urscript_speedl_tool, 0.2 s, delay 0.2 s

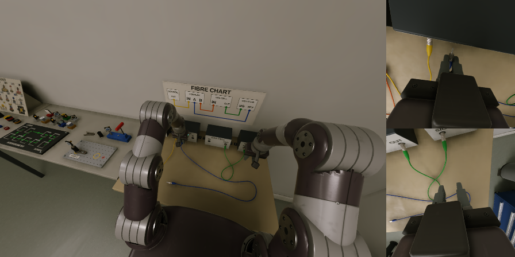R 300 596 372, 4 98 20, 97 1 -25, 30. L -72 677 553, 5 98 21, 97 1 -23, 11. Base. Camera 1608, 0 71 71, 100 0 0

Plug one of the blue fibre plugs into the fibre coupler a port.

speedl(in_tool([0.000, 0.000, 0.000, 0.00, 0.00, 0.00]), a=5) # right
rq_move(174) # right
speedl(in_tool([0.020, 0.012, -0.004, -0.02, -0.05, 0.04]), a=5) # left
rq_move(255) # left
set_base([0.000, 0.000, 0.00])
